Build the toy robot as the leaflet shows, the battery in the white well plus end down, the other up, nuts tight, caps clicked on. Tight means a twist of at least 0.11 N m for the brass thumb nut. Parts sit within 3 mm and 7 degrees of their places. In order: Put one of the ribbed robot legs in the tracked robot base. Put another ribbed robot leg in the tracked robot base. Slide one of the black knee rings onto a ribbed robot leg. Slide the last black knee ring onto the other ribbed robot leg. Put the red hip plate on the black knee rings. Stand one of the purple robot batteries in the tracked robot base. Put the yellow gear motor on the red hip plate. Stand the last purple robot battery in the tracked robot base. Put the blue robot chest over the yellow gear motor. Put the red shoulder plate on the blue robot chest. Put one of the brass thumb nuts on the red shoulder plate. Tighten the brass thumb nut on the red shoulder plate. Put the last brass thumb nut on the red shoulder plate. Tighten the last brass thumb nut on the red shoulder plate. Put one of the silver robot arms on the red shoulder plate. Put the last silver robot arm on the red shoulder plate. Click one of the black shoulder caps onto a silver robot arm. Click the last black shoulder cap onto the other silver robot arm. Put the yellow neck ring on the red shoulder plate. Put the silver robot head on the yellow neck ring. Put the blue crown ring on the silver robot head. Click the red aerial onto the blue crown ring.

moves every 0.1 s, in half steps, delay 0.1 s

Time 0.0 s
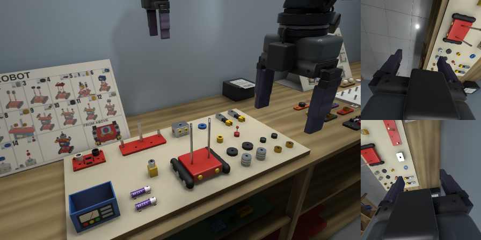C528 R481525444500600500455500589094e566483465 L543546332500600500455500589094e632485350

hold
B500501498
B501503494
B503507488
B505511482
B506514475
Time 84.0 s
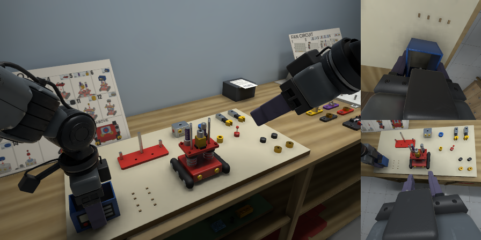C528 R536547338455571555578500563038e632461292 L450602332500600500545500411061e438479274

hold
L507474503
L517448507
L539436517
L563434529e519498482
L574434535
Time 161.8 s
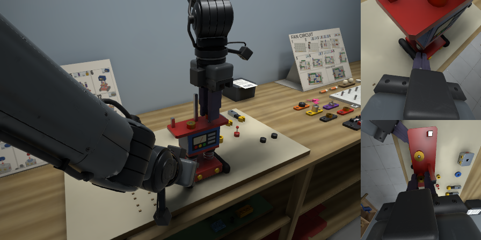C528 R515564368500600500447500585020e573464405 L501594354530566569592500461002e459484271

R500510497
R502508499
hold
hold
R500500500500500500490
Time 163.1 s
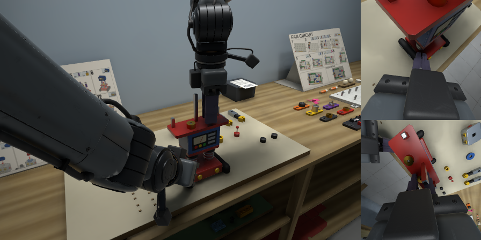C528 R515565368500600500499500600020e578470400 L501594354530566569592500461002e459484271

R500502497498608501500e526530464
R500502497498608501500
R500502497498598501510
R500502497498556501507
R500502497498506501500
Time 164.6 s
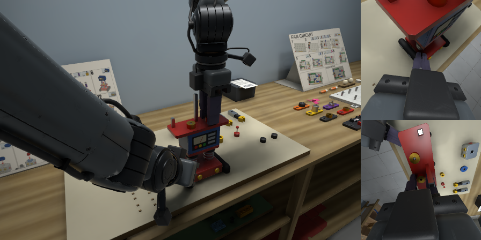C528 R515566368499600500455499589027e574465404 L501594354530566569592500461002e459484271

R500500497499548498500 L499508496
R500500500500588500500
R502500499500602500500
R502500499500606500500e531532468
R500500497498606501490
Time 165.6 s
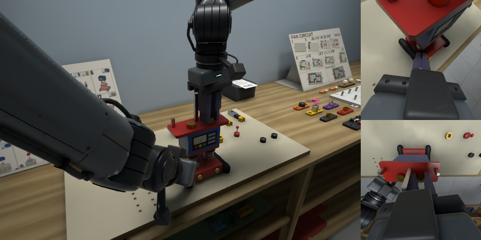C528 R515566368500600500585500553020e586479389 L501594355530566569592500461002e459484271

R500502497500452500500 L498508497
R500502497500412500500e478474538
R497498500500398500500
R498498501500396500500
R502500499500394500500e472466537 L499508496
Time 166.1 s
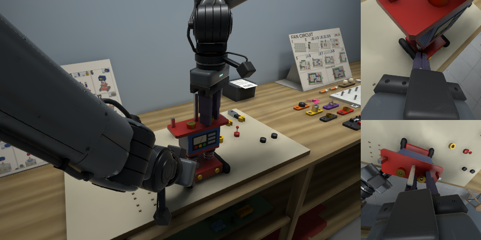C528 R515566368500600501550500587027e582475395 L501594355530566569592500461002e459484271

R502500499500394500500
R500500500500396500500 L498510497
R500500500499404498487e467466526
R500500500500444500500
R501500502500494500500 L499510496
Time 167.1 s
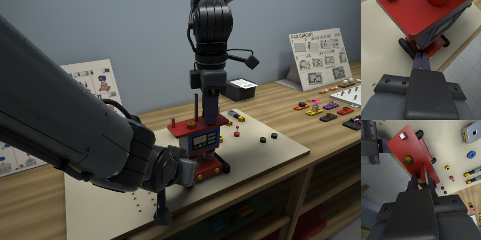C528 R515566368500600500502500600020e578470400 L501594354530566569592500461002e459484270

R499500498498604501500e529530465
R500500497498604501500
R500500497500596500510
R500500497498556501507
R499500498498506501500 L499510496
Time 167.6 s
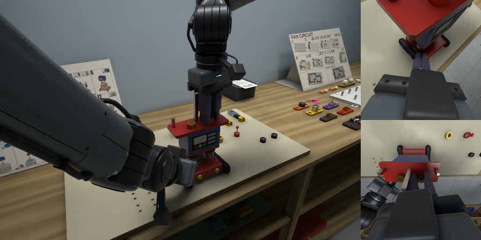C528 R515566368500600501585500553020e586479389 L501594354530566569592500461002e459484271

R499500498500452500500e486484525
R500500500500412500500
R500500500500398500500
R502500499500396500500e471466538
R502500499500396500500
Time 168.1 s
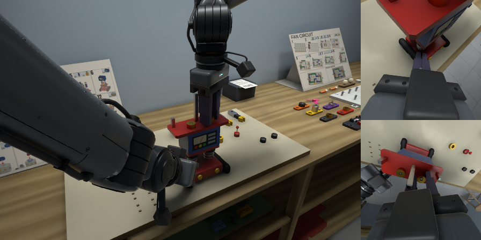C528 R515566368499600500550500587027e583475395 L501594354530566569592500461002e459484270

R500498500500396500500
R500498500500396500500e465464530
R500500500500404500487 L499508496
R500500500500444500500
R502500499500494500500
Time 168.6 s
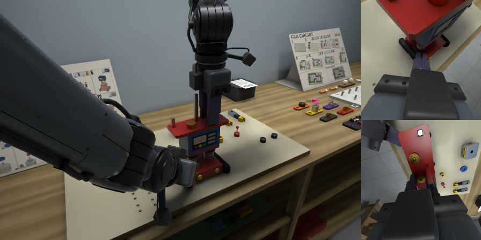C528 R515566368499600500455500589027e574465404 L501594354530566569592500461002e459484271

R500500500500548500500 L499510498
R500500500500588500500e527528479
R500500500500602500500 L499510496
R499500498500604500490
R499500498498604501500e530532466
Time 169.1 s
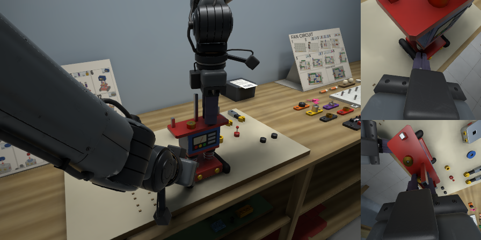C528 R515566368500600500502500600020e578470400 L501594355530566569592500461002e459484271

R499500498498604501500
R499500498498604501500
R499500498498598501500e524528465
R499500498498560501500
R499500498498520501500
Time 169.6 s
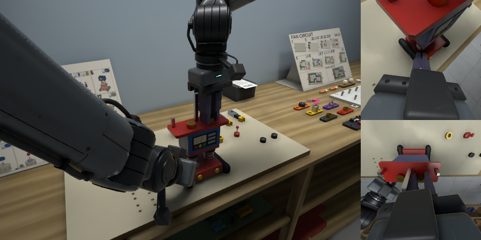C528 R515566368500600500585500553020e586479389 L501594354530566569592500461002e459484271

hold
hold
R499500498500496500510
R499500498500484500507
R499500498498448501500
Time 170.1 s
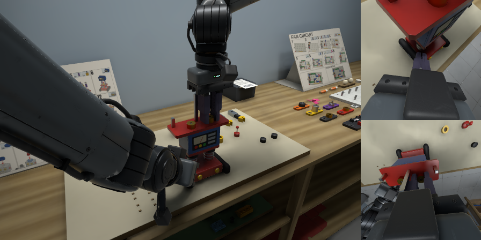C528 R515566368500600501589500546020e586480389 L501594355530566569592500461002e459484271

R499500498498414501500
R499500498500398500500e475468540
R502500499500396500500
R503500500500396500500
R502500499500396500500e468464535
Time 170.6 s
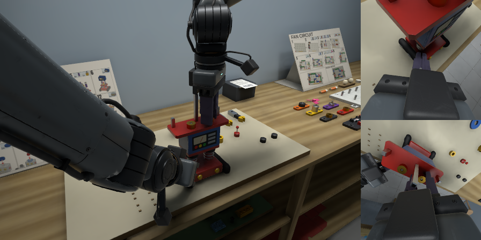C528 R515566368500600500531500595027e581473397 L501594354530566569592500461002e459484271

R500498500500396500500
R501498502500404500487
R502500499500444500500
R502500499500494500500
R500500500500548500500e512514489
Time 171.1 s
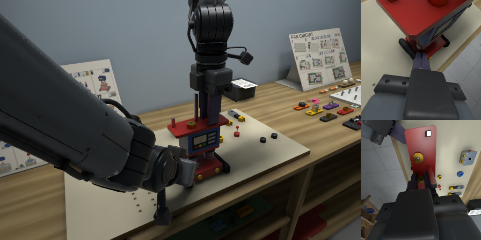C528 R515566368499600500449500586021e574465404 L501594355530566569592500461002e459484271

R500500500500588500500
R502500499500602500490
R502500499500604500500e530532469
R502500499498604501500
R500500497498604501500
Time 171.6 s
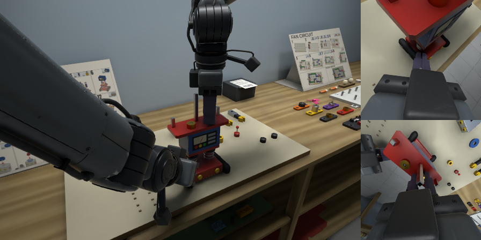C528 R515566368500600501522500597021e580472398 L501594355530566569592500461002e459484271

R500500497497604500500e525532463
R500500497497596500510
R500502497500556500506
R500502497500506500500 L499508496
R499502496498452501500
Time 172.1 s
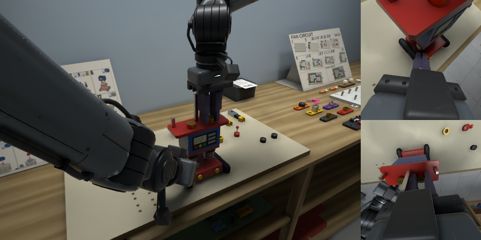C528 R515566368500600501588500547021e586479389 L501594355530566569592500461002e459484271

R499500496500412500500e478472538
R500498500500396500500 L498510497
R498500501500396500500
R502500499500396500500e470466536
R502500499500396500500
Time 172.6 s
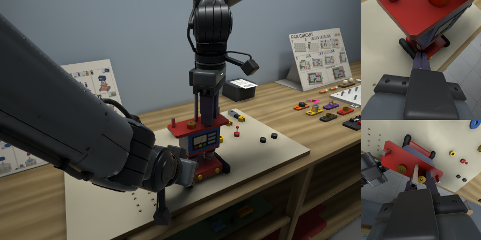C528 R515566368499600500531500595027e581473397 L501594355530566569592500461002e459484271

R501500502500396500500
R502500499500404500487
R499498498500444500500
R500500500500494500500
R500500500500548500500e510512490
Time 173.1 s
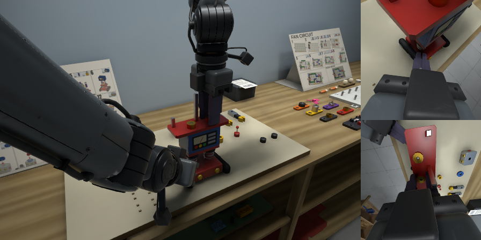C528 R515566368499600500449500586027e574465404 L501594355530566569592500461002e459484271

R500500500499588498500
R502500499499602498500
R502500499500604500500
R502500499500604500490e530530469
R500502497500604500500
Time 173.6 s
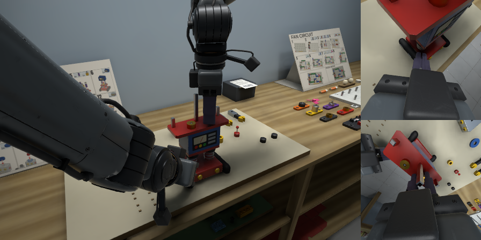C528 R515566368500600500522500598021e580472398 L501594355530566569592500461002e459484271

R500502497498606501500
R500502497498596501510e526528464
R500502497498556501506
R500502497500506500500
R499502496500452500500
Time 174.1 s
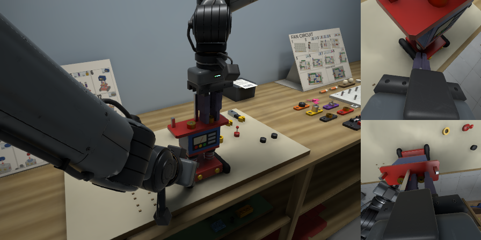C528 R515566368500600500588500547021e586479389 L501594355530566569592500461002e459484271

R499502496500412500500
R499500498500396500500e473466541
R500498500500394500500
R501498502500396500500
R502500499500396500500e468466535 L499508496
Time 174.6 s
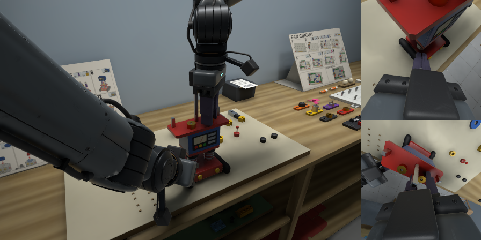C528 R515566368499600501531500595027e581473397 L501594354530566569592500461002e459484271

R500500500500396500500
R500500500500404500487 L498510497
R500500500499444498500
R502500499499494498500
R500500497500548500500
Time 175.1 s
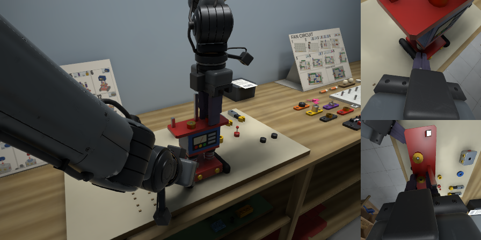C528 R515566368500600500449500586023e573465404 L501594355530566569592500461002e459484270

R500500500500588500500e527526479
R499500498500602500500
R499500498500606500500
R499500498500606500490e531534468
R499500498498606501500
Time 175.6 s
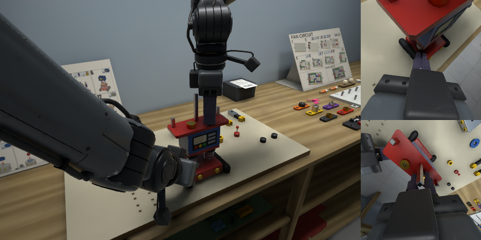C528 R515566368500600500522500598021e580472398 L501594355530566569592500461002e459484271

R499500498498606501500
R499500498500598500500e523526464
R499500498500560500500
hold
R499500498500504500500
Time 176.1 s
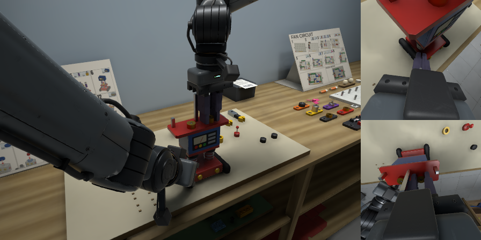C528 R515566368500600500588500547021e586479389 L501594354530566569592500461002e459484271

hold
hold
hold
R499500498500496500510
R499500498500484500506
R499500498500450500500
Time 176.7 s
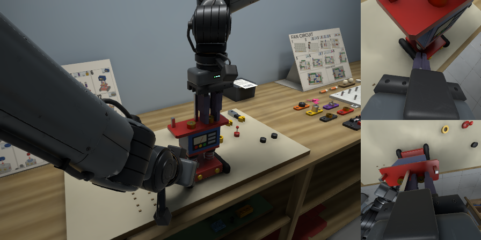C528 R515566368500600500589500546021e586479389 L501594355530566569592500461002e459484271

R499500498500414500500
R500500500500398500500e476468542
R502500499500396500500
R503500500500396500500
R502500499500396500500e468464535 L499510496
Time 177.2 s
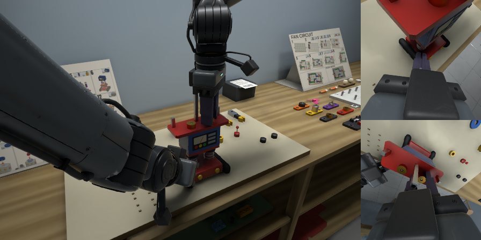C528 R515566368500600500531500595027e581473397 L501594355530566569592500461002e459484271

R500498500500396500500
R500498500500404500487
R502500499500444500500
R502500499500494500500 L499508496
R500500500500548500500
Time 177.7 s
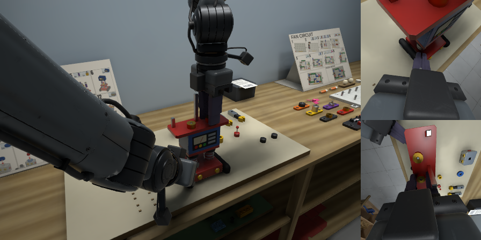C528 R515566368499600500449499586027e573465404 L501594355530566569592500461002e459484271

R500500500500588500500e525526480
R500500500500602500500
R499500498498604501500
R499500498498604501490 L499510498
R499500498498604501500e527530466
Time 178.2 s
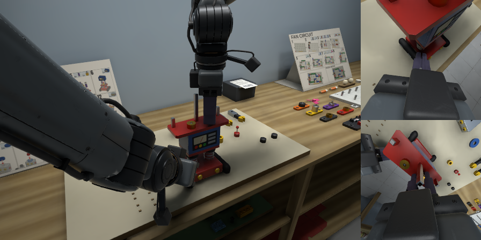C528 R515566368500600501522500598021e580472398 L501594354530566569592500461002e459484271

R499502498498606501500
R499502498498598501510 L498510494
R500502497498556501506
R499502498498506501500
R499502498500452500500e486484525
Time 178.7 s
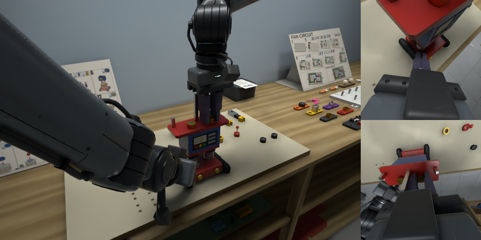C528 R515566368500600500588500547023e586479389 L501594354530566569592500461002e459484271

R500500500500412500500
R500498500500398500500
R502498499500396500500e471466538
R502500499500396500500
R500500500500394500500
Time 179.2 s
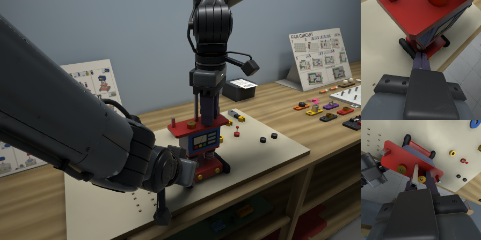C528 R515566368500600500531500595027e581473397 L501594354530566569592500461002e459484271

R499500498500396500500e465464530
R500500500500404500487 L499508496
R500498500500444500500
R502498499499494498500
R502500499499548498500
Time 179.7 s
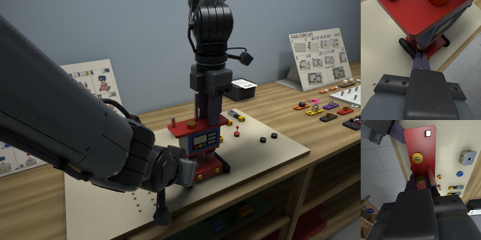C528 R515566368499600500449499586027e573464404 L501594354530566569592500461002e459484270

R500502500500588500500 L499510498
R500502500500602500500e532532472
R502502499500604500500
R500502497500606500490
R500502497498606501500e527532466
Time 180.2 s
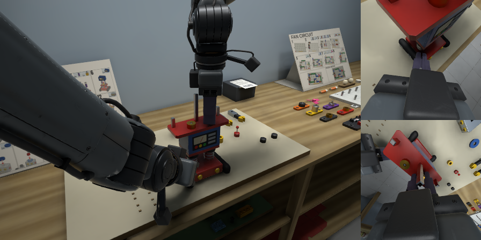C528 R515566368500600500522500598021e580472398 L501594355530566569592500461002e459484271

R500502497498606501500
R500502497498596501510 L498510494
R500502497498556501506
R499502496498506501500
R499502496500452500500e486484522
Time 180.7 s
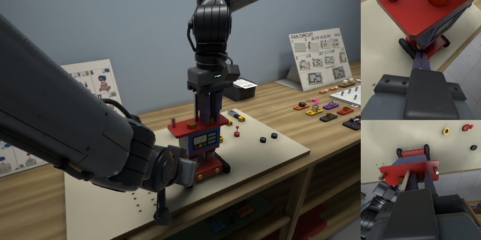C528 R515566369500600501588500547021e586479389 L501594355530566569592500461002e459484271

R499502496500412500500
R499502496498396501500
R500502497500394500500
R500502497500394500500e467464536
R500500500500396500500
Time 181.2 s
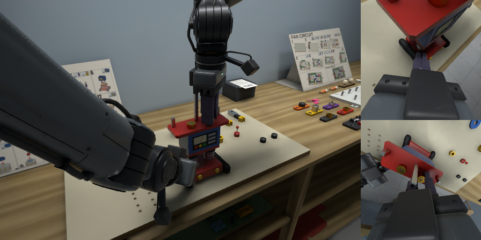C528 R515566368499600500531500595027e581473397 L501594355530566569592500461002e459484271

R500498503500396500500 L499508498
R502500499500404500487
R500498497500444500500 L499508496
R500500500500494500500e491494504
R500500500500548500500
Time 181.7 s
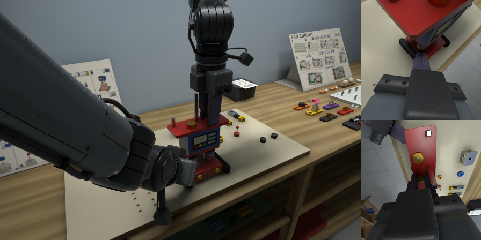C528 R515566368499600500449500586021e574465404 L501594355530566569592500461002e459484271

R500500500500588500500 L498510497
R500500500499602498490
R502500499499604498500e528532470
R500500497500604500500
R500500497500606500500
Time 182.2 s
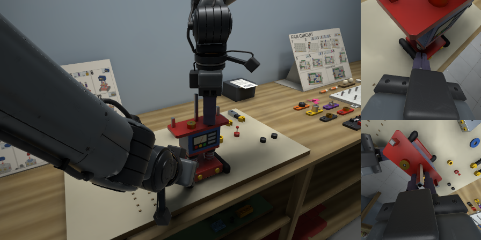C528 R515566368500600500522500598021e580472398 L501594355530566569592500461002e459484271

R500500497498606501500e528530463 L499508496
R500500497498596501500
R500500497498558501500
R499500496498520501500
hold
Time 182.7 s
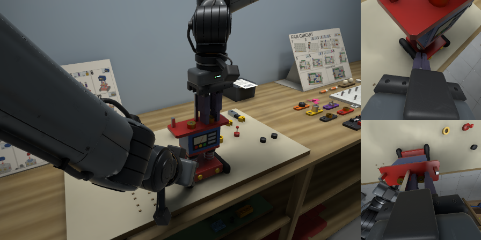C528 R515566368500600500589500547021e586479389 L501594354530566569592500461002e459484271

hold
R499500496500494500510 L499510496
R499500496500484500506
R498500497498450501500
R498500497498412501500e478474538
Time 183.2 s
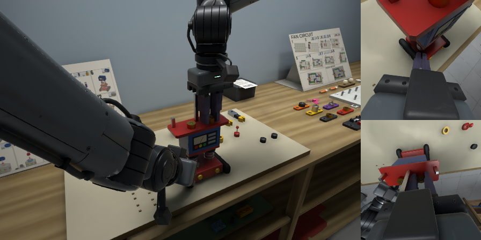C528 R515566368500600501587500549021e586479389 L501594355530566569592500461002e459484271

R499500496500396500500
R500500497500394500500
R500500497500396500500e470464536 L498508494
R500498500500396500500
R500498503500396500500
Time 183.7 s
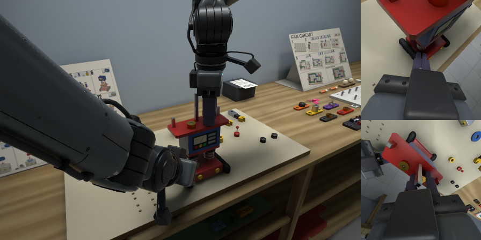C528 R515566368500600500511500599027e579471399 L501594354530566569592500461002e459484270

R500500500500404500487
R502500499500444500500
R500500500500494500500e495494503
R500500500500548500500e510512490
R500500500500588500500
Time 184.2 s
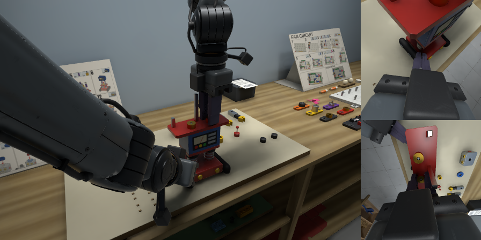C528 R515566368500600500451500587021e573465404 L501594354530566569592500461002e459484270

R500500500500602500490
R500500500500604500500
R502500499500606500500e530532469
R500500497498606501500
R500500497498604501500
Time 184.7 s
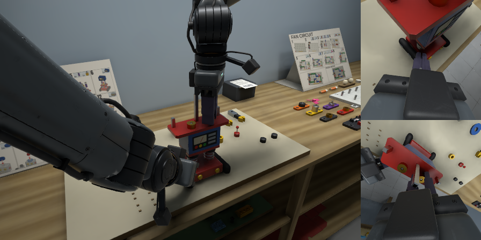C528 R515566368500600501542500591021e581474396 L501594354530566569592500461002e459484270

R500500497498596501510e523526464
R500500497498556501506
R499500496498506501500
R499500498500452500500 L500510497
R498500501500412500500
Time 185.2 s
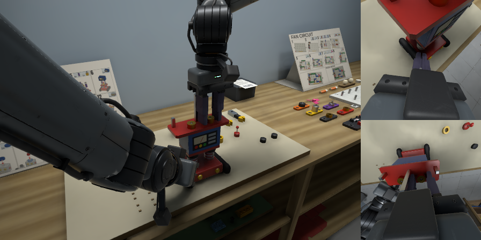C528 R515566368500600500587500549031e586479390 L501594354530566569592500461002e459484271

R498500501500398500500e472468540
R502500499500396500500 L498508497
R502500499500396500500
R502500499500394500500e467464533
R500500500500396500500
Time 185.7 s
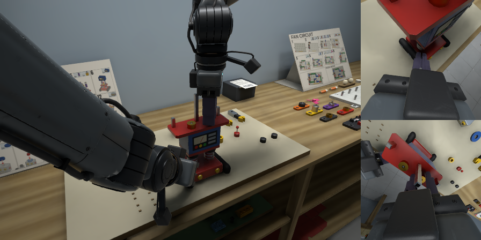C528 R515566368499600500512500599027e579471399 L501594355530566569592500461002e459484271

R500500500500404500487
R502500499500444500500
R500498500500494500500 L499510496
R502500499499548498500e510514490
R500500500500588500500
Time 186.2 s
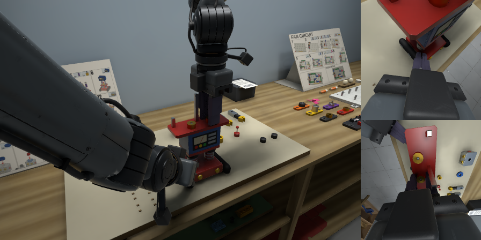C528 R515566368499600500451500587021e574465404 L501594355530566569592500461002e459484271

R499500498500602500500
R499500498500604500500
R499500498498606501490e528532467
R499500498498606501500
R499500498498606501500
